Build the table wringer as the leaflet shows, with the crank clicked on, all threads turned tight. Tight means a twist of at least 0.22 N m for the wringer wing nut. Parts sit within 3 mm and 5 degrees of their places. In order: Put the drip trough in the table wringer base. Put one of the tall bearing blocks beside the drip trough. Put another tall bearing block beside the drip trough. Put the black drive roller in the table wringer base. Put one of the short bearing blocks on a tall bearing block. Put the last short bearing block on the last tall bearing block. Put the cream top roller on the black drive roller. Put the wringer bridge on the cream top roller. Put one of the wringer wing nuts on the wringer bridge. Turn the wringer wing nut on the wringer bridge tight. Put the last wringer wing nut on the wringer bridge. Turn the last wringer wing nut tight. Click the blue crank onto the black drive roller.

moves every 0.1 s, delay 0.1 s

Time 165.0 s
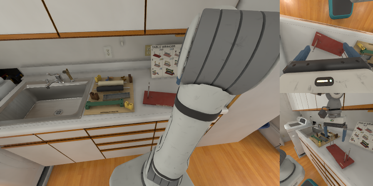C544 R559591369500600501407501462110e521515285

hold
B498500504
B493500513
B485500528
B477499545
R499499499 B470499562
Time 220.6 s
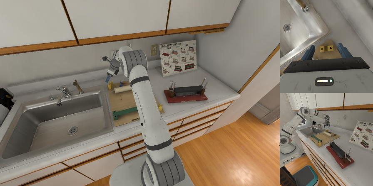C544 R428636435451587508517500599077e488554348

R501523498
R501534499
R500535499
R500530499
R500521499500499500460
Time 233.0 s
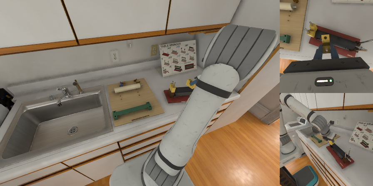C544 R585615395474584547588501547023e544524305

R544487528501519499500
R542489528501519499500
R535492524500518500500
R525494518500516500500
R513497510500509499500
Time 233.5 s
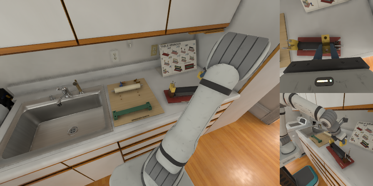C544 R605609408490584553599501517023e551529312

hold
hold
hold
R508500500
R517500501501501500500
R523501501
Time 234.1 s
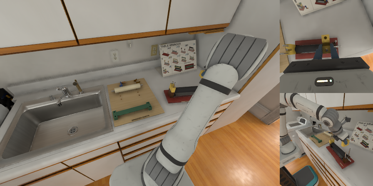C544 R608609410494584553599500512023e553530314

R521501501
R516503500
R509507500
R504510501
R501511500
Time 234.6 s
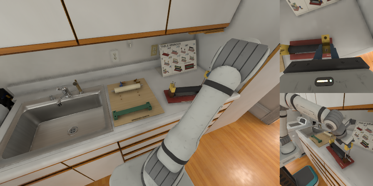C544 R617611411494584554599500511023e558534316

R500508500
hold
hold
hold
R500510500
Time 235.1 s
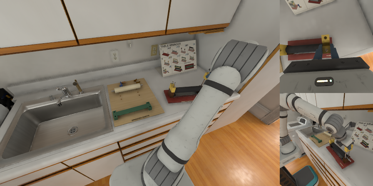C544 R618614411494584554599500511023e559535316

R500521500
R500532500
R500535500
R500533500
R500525500
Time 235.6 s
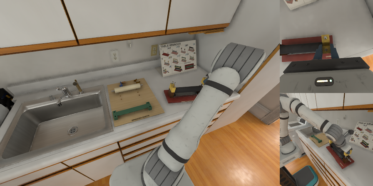C544 R618627411494584554599500511023e561538319

R500518500
R500513500
R500507500
hold
hold
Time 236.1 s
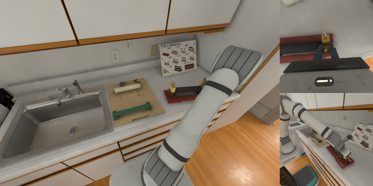C544 R618634411495584555599499511023e563540321

R500501500499500500517
hold
hold
hold
hold
hold
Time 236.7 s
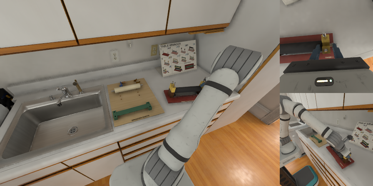C544 R618634411495584554599499511040e563540321

hold
hold
R500486499
R500471498
R497456498500499500500
R492452498500497500523
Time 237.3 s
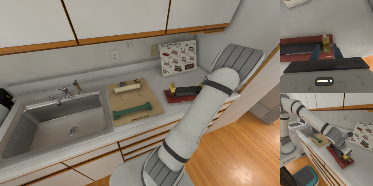C544 R618627410495584554599499511040e562539320

R481457499500494500500
R469468501500490500500
R455483503500486501500
R446494504500484501500
R441501505500482500500
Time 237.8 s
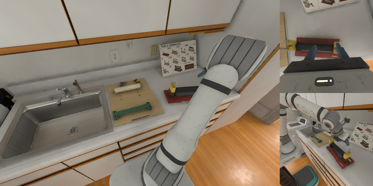C544 R603610411486584553596500526063e554532315

R440504505500481500500
R440506505501481501500
R441508505500481501500
R440508505500481501500
R440509506500481501500
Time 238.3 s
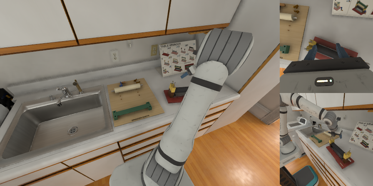C544 R572613413470584545583500556063e544528315

R441510506500481501500
R442510505500481500500
R442511506500480500500
R442512506500480501500
R443514507500481501500
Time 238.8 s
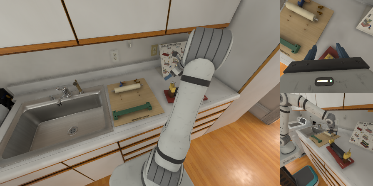C544 R542619416456584532559500581063e536528320

R443514506501481501500
R443515506501480501500
R444516507500480501500
R445517508500481500500
R445517507500481500500
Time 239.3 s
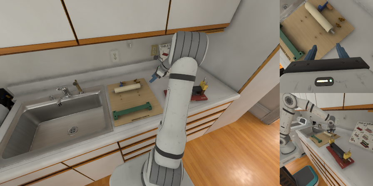C544 R513627420447583515528500596063e528532329

R445517506500481501500
R446518506500480501500
R446517506500480501500
R445514505500481500500
R444511503500482500500
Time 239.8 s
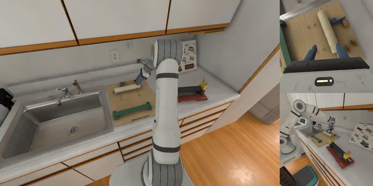C544 R485635423445583496493500600063e518541342

R447508501500483501500
R457506500500485501500
R469503500500489501500
R483501500
hold
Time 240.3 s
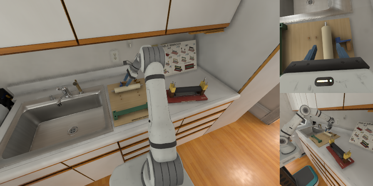C544 R463639423447583482468500595063e506551350

hold
hold
hold
hold
R506507502
R511517505
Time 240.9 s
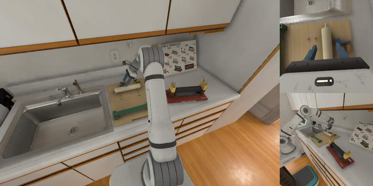C544 R462639423447583482468500595063e505551350

R510528505
R505534502
R501531499
R500523499501500500460
R500513500501500500460
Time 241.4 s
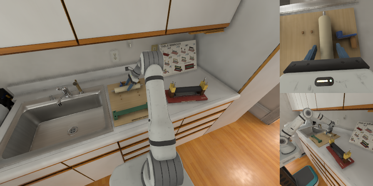C544 R465653425447583482469500595063e506557355

R500506500500500500460
hold
R500500500500500500460
R500499500500500500460
R500499500500500500490
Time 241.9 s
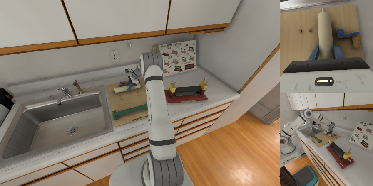C544 R465656425447583482468500595043e506559356

R500499500500500500490
R500499500500500500490
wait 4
R500498500
hold
hold
R507489499
R515480498501502500500
R528470496501503500500
R538465493500504500500
R545463494499504500500
